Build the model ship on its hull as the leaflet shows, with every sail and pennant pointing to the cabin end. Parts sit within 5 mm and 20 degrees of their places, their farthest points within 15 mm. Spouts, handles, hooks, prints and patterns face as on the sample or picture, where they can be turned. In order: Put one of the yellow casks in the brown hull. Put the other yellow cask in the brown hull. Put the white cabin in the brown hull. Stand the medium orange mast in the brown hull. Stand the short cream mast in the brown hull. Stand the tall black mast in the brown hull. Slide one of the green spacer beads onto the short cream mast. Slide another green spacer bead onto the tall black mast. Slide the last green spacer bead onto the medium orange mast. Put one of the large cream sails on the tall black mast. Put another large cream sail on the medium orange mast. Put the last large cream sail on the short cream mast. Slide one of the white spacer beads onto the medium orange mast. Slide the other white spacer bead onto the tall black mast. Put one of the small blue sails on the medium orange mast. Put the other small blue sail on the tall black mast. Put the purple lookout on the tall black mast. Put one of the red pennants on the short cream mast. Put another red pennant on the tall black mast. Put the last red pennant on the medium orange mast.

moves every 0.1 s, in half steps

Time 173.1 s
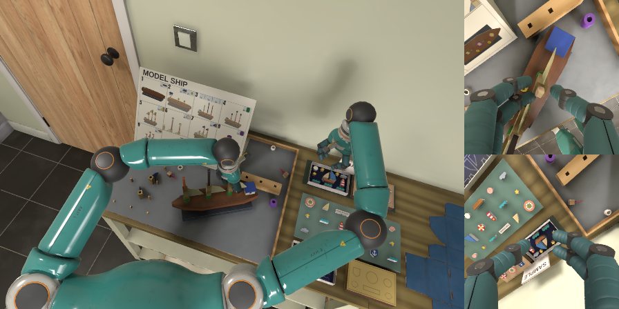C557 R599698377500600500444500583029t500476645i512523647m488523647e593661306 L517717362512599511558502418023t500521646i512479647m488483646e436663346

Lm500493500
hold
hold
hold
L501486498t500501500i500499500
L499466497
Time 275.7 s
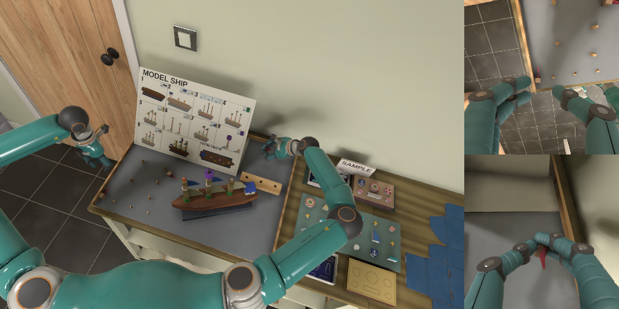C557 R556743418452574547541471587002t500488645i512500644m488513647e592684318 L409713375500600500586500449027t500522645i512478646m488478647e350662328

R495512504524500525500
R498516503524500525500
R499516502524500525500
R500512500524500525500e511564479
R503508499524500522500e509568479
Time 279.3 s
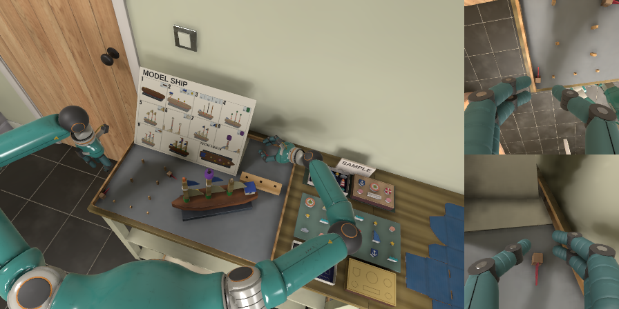C557 R555743419442558557553474581028t500477646i512522646m488522647e595695313 L409713375500600500586500449027t500522645i512478646m488478647e350662328

R499490502467512488500
R502492504468514487500
R506494506468514487500
R507500504470514488500
R506506502471514486500
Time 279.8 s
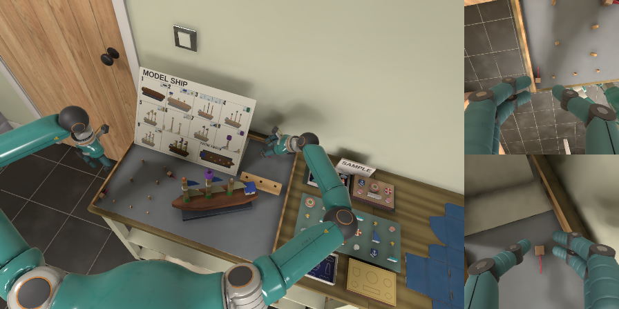C557 R556742420456579543561491579028t500477646i512522646m488522647e591689321 L409714375500600500586500449027t500522645i512478646m488478647e350662328

R503510499470516483500
R500510500470518483500
R494510501472518484500
R494510501473516483500
R493508500474516481500
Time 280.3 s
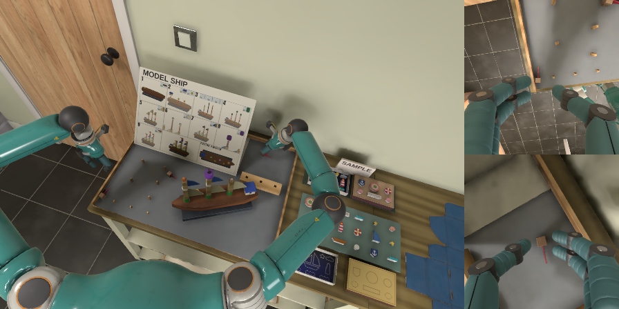C557 R556745419474593525572501569028t500477646i512522646m488522647e583687331 L409713375500600500586500449027t500522645i512478646m488478647e350662328

R493506500476518482500
R493506503476518482500
R496506502475518479500
R496506502476518478500
R496504502480518480500
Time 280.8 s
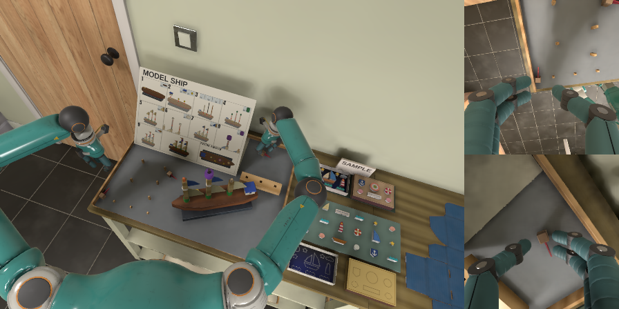C557 R556746419494600506583502556028t500477646i512522646m488522647e571686342 L409713375500600500586500449027t500522645i512478646m488478647e350662328

R499502502487512487500
R500500500
hold
hold
R499502502500494500500
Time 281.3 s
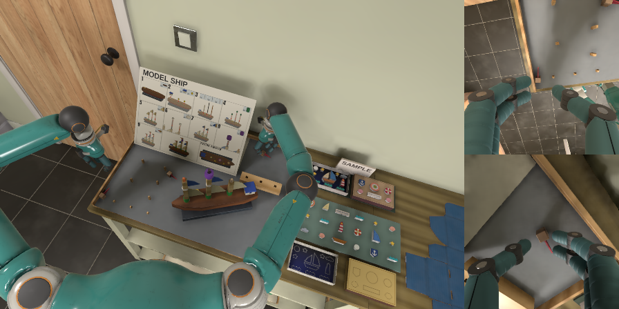C557 R556746419500600500586500551028t500477646i512522646m488522647e566686345 L409713375500600500586500449027t500522645i512478646m488478647e350662328

R501502503500488500500
R501504503500486500500
R502504501500486500500
R500506500e499496502
R500506500
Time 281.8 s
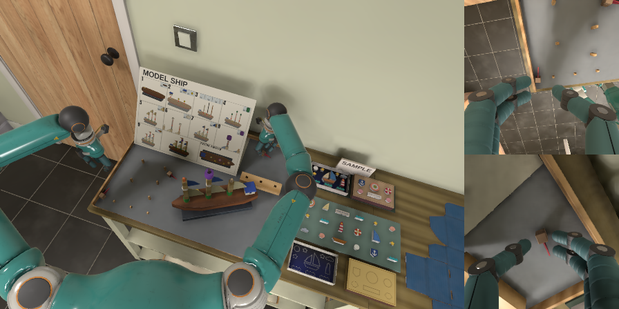C557 R556747419500600500580500560028t500477646i512522646m488522647e566686345 L409714375500600500586500449027t500522645i512478646m488478647e350662328

R500508500
R500512500
R499522502
R499526502
R500518500
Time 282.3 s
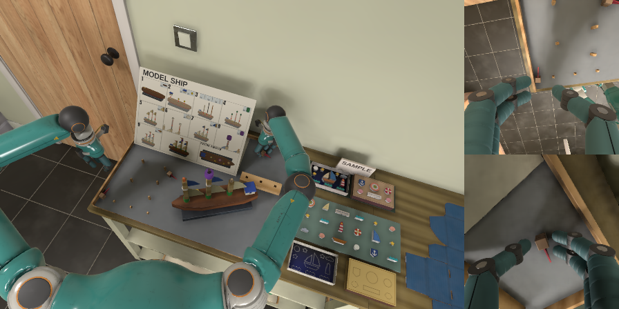C557 R555752420500600500580500560028t500477646i512522646m488522647e566688346 L409713375500600500586500449027t500522645i512478646m488478647e350662328

hold
hold
Rt500505500i500496501m500495500
Rt500506500m500494500
Rt500506500i500495500m500494500
Rt500506500i500494500m500494500
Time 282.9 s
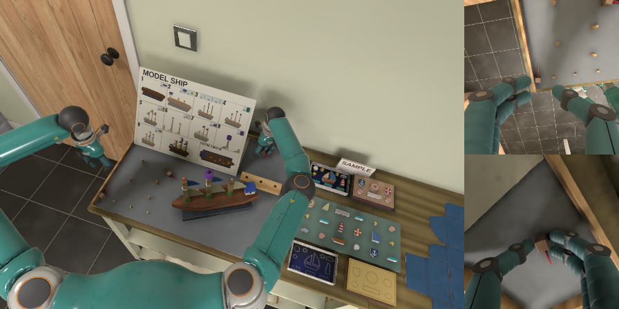C557 R556752419500600500580500560018t500482646i512518647m488517647e566688346 L409713375500600500586500449027t500522645i512478646m488478647e350662328

Rt500506500i500494500m500494500
Rt500506500i500494500m500494500
Rt500501499i500494499m500494499
Rt500504498i500496498m500497498
Rt500509496i500493497m500494497
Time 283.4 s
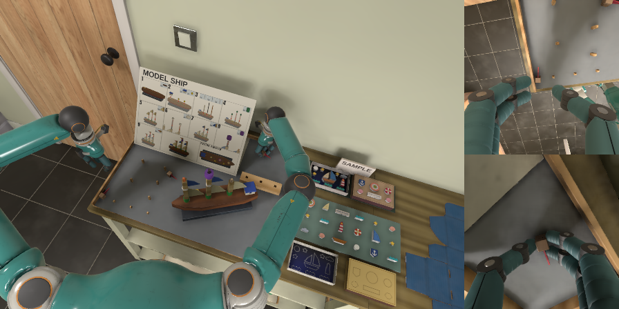C557 R556752419500600500580500560010t500486646i512513647m488512647e566688346 L409713375500600500586500449027t500522645i512478646m488478647e350662328

Rt500515493i500491496m500492496
Rt500515494i500490496m500491497
hold
hold
R500484500i500489495m500491496
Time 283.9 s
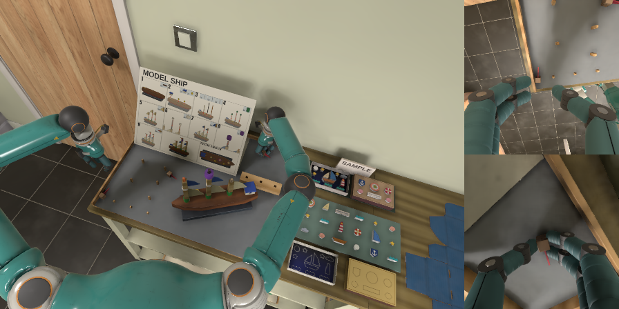C557 R556752419500600500580500560008t500488645i512514647m488512647e566688346 L409713375500600500586500449027t500522645i512478646m488478647e350662328

R503464499t500512494
R504438498
R505420496
R512404493
R521400490
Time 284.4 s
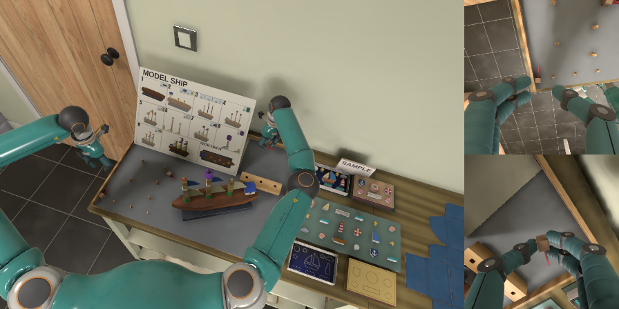C557 R557735419500600500580500560007t500488645i512514646m488512646e566681345 L409713375500600500586500449027t500522645i512478646m488478647e350662328

R530402479e514450483
R535408465499498502500e525452473
R528422442500486500500e549460453
R508436424500474500500
R480450418500470500500
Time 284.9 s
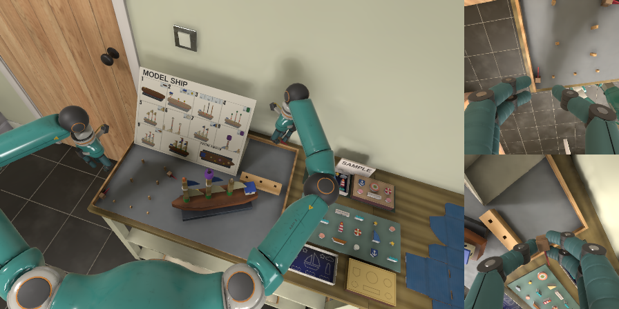C557 R563714409500600501576500565007t500488645i512514646m488512646e576670335 L409713375500600500586500449027t500522645i512478646m488478647e350662328

R450458422502470501500
R433464428502470501500
R426464430500470500500
R422464433500470500500
R421464434500470500500
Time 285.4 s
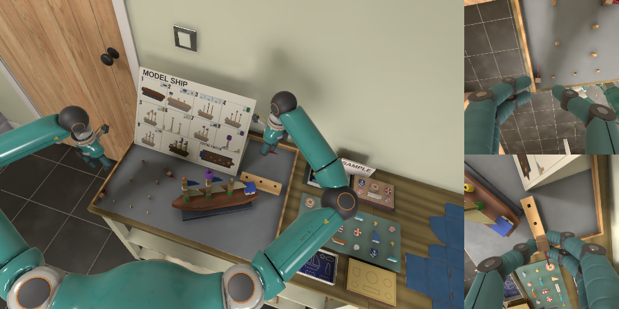C557 R546702388500600503553498585007t500488645i512514646m488512646e583666325 L409714375500600500586500449027t500522645i512478646m488478647e350662328

R420462436500470500500e492476497
R422462437500470500500
R424462437502468501500
R429468437502468501500
R447508449500470500500
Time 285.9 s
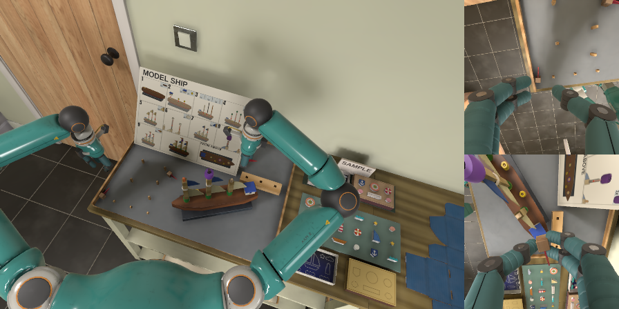C557 R526692371499600504526496596007t500488645i512514646m488512646e581661325 L409713375500600500586500449027t500522645i512478646m488478647e350662328

R469548468500470500500
R487560487500470500500
R496546495501472498500
R498526499501482498500
hold
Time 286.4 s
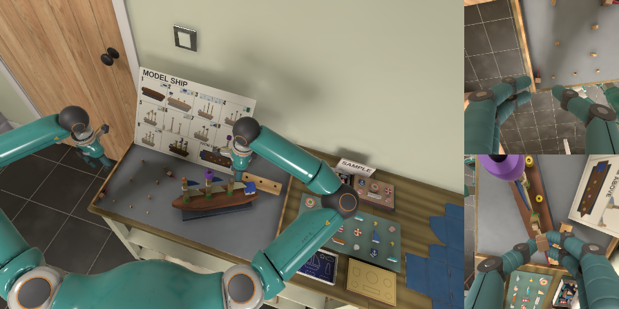C557 R521703366499600505503495600007t500488645i512514646m488512646e582664325 L409714375500600500586500449027t500522645i512478646m488478647e350662328

hold
hold
R496502495501498503500
R489504491500496504500
R487506487500496504500
R488506490500496504500
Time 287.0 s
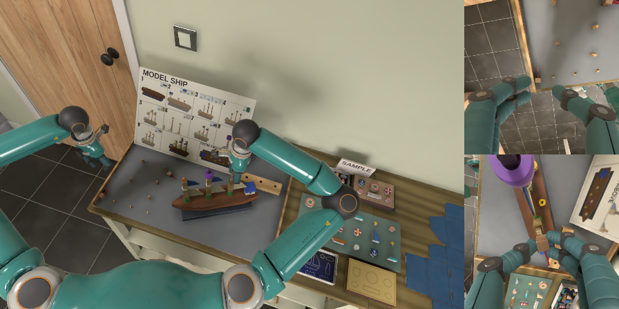C557 R520704365497600505500495600007t500488645i512514646m488512646e583665325 L409713375500600500586500449027t500522645i512478646m488478647e350662328

R493508493
R497510498
R500510500
R500510500
R500514500
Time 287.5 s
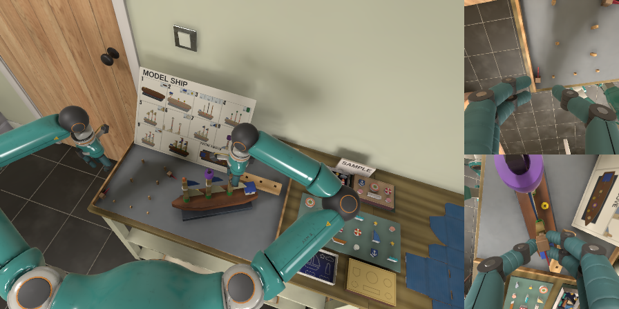C557 R518706364495600505499495600007t500488645i512514646m488512646e583665325 L409713375500600500586500449027t500522645i512478646m488478647e350662328

R500516500
R500512500
hold
hold
hold
R500504500
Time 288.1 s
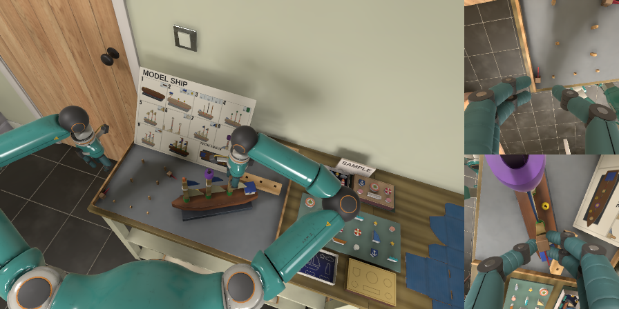C557 R518709364495600505499495600007t500488645i512514646m488512646e584666325 L409713375500600500586500449027t500522645i512478646m488478647e350662328

R500508500500502500500
R500508500
hold
hold
hold
Rt500506498i500494498m500496499
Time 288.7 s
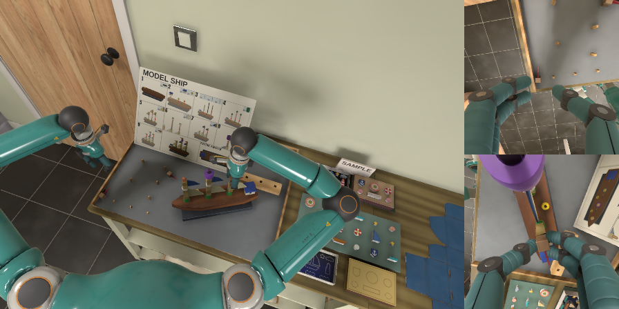C557 R518710364495600505500495600007t500488645i512514646m488512646e584667324 L409713375500600500586500449027t500522645i512478646m488478647e350662328

Rt500499500i500499500m500499500
Rt500499500i500501500m500501500
Rt500498500i500503500m500503500
Rt500497500i500504500m500504500
Rt500492500i500508500m500509500
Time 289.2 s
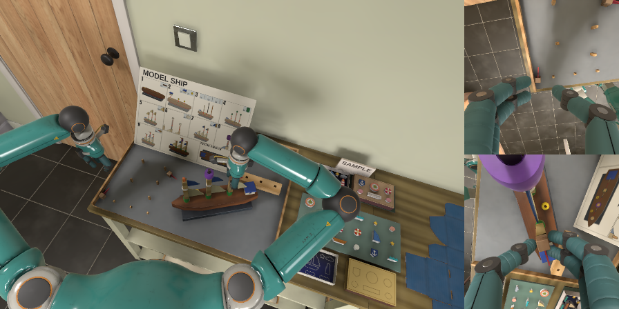C557 R518710364495600505500495600015t500484645i512517647m488515647e584667324 L409714375500600500586500449027t500522645i512478646m488478647e350662328

Ri500505500
hold
hold
Rt500499500
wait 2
R504484500e498488496 L504498500500484500500
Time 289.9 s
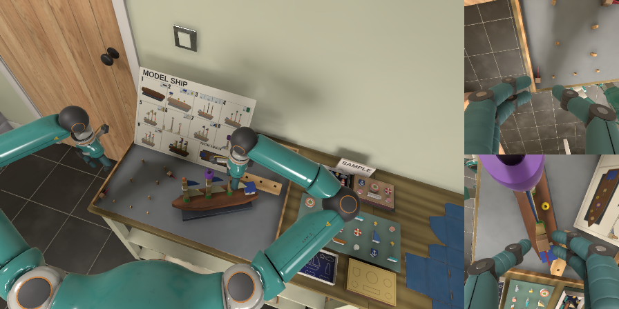C557 R518710364495600505500495600027t500477646i512521647m488522647e584667324 L409713375500600500586500449027t500522645i512478646m488478647e350662328

R512468500 L509496504500470500500
R534458503 L518502505500464500500
R559460508 L524510506500464500500
R583472511498500499500 L531516511500464500500
R598490511 L536522511500462500500
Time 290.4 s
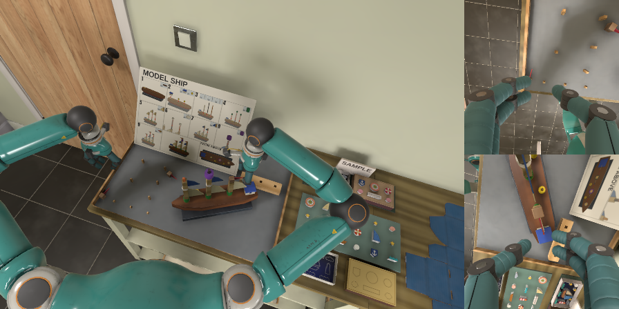C557 R530701365495600504500496600027t500477646i512521647m488522647e588664318 L414715376500600500598500478027t500522645i512478646m488478647e354662332

R604506513499500497500 L540528512500462500500
R604516515498500496500 L543532514501464498500
R601526518 L545534515501464498500
R598534518 L548534514500464500500e536504528
R599534509499500497500 L550532515500464500500e541502529
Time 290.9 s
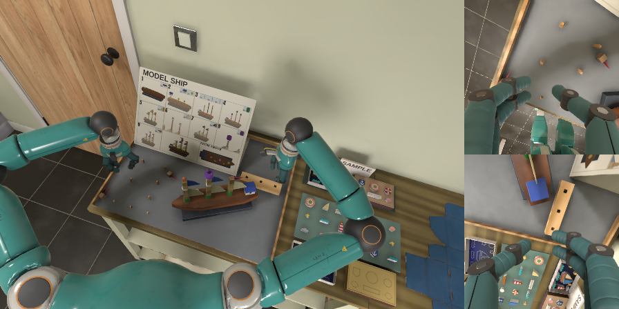C557 R557706369497600503499497600027t500477646i512521647m488522647e595667305 L426724380500600499599500513027t500522645i512478646m488478647e362664339

R602528501 L550532515500464500500e542502527
R603520495498500499500 L548532514500464500500e539506525
R604514491497500498500 L550530515501462498500
R597512489 L550530515501462498500
R585512491499500497500 L550532515500464500500
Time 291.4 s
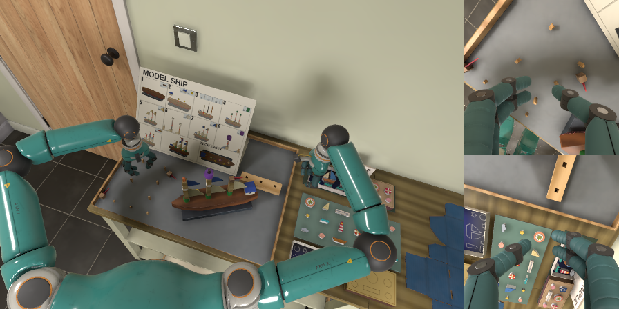C557 R585711367498600501499499600027t500477646i512521647m488522647e598667294 L439732384501600499589500546027t500522645i512478646m488478647e374666346

R564510494499500497500 L550528515502464501500
R541510496 L550528515502464501500
R520506499 L548530517501464498500
L547530516501464498500
R500500500 L542528513500464500500
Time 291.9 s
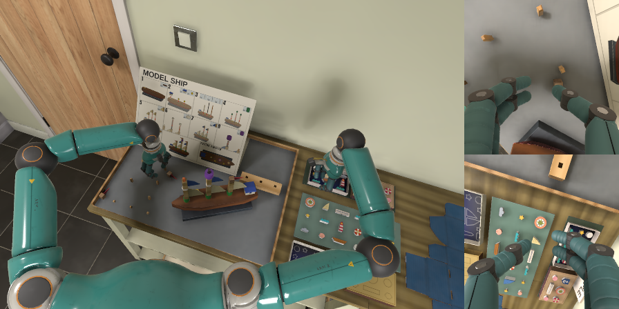C557 R595713366499600500499500600027t500477646i512521647m488522647e599667292 L452740388500600500569500573027t500522645i512478646m488478647e387670352

L537524512500464500500
L531522511500462500500
L523520508501462498500
L517516504501464498500
L512510503500466500500
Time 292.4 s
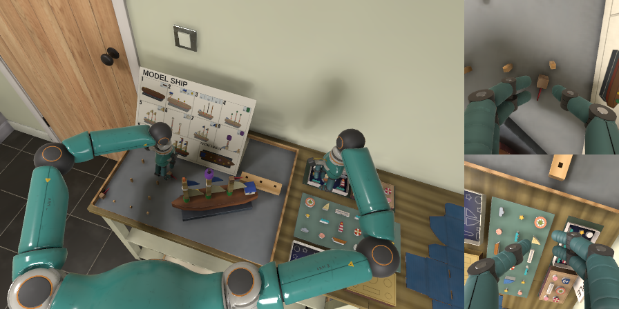C557 R595713366499600500499500600027t500477646i512521647m488522647e599667292 L460746390500600500540500592027t500522645i512478646m488478647e395673354

L506504502500480500500
L502502501
hold
L500500500500500500500
L500500500
L500510500500502500500
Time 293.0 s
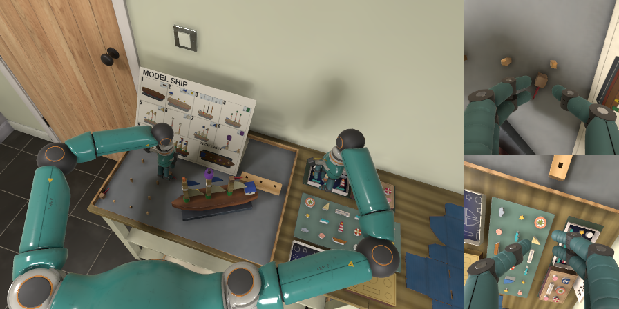C557 R595713366499600500499500600027t500477646i512521647m488522647e599667292 L461747390500600500532500595027t500522645i512478646m488478647e396673354

L497520501
L497528501500502500500
L500528500
L500518500
L500506500
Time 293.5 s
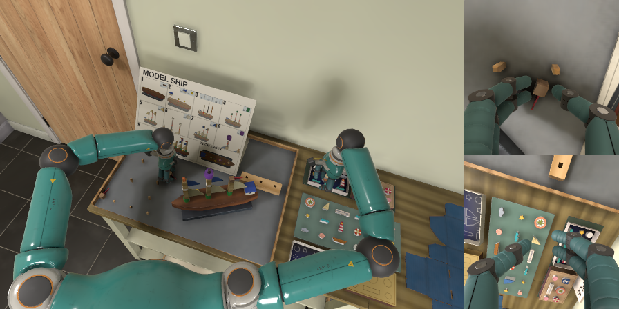C557 R595713366499600500499500600027t500477646i512521647m488522647e599667292 L460752390500600500533500595027t500522645i512478646m488478647e396676355

hold
Lt500496500i500504500m500505500
hold
Lt500496500i500504500m500505500
Lt500496500i500504500m500505500
Lt500496500i500504500m500505500
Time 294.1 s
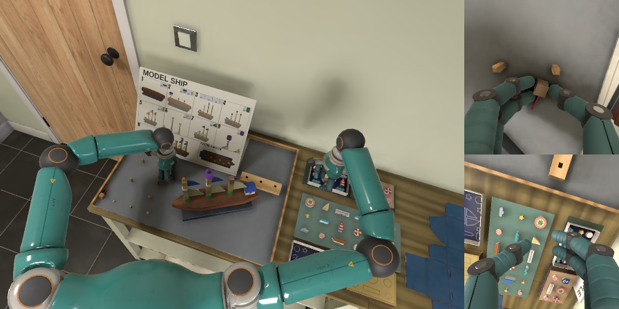C557 R595713366499600500499500600027t500477646i512521647m488522647e599667292 L460752390500600500533500594016t500517645i512483646m488485647e396676355

Lt500496500i500504500m500505500
Lt500496500i500504500m500505500
Lt500496500i500504500m500505500
Lt500501500i500500501m500501500
Lt500496498i500503499m500504498
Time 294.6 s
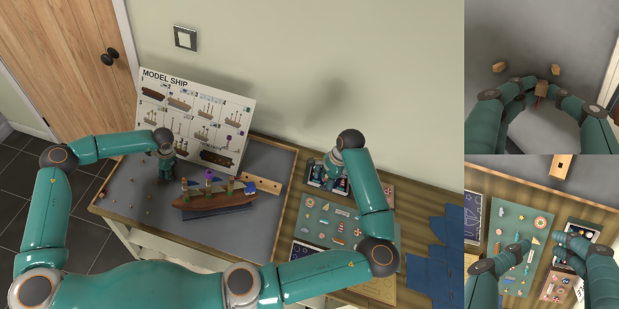C557 R595713366499600500499500600027t500477646i512521647m488522647e599667292 L460752390500600500533500594011t500515646i512486647m488489647e396676355

Lt500491496i500507497m500507497
Lt500487495i500510496m500509496
Lt500488495i500510496
Lt500488495
Li500511496
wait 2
L500484500
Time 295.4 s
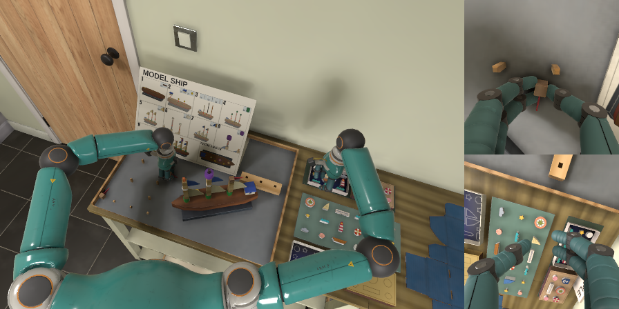C557 R595713366499600500499500600027t500477646i512521647m488522647e599667292 L460752390500600500533500594007t500513645i512487647m488490646e396676355

L500464500e499472494
L501440498500494500500
L502424497497486501500
L505408496497482501500
L509400494497482501500
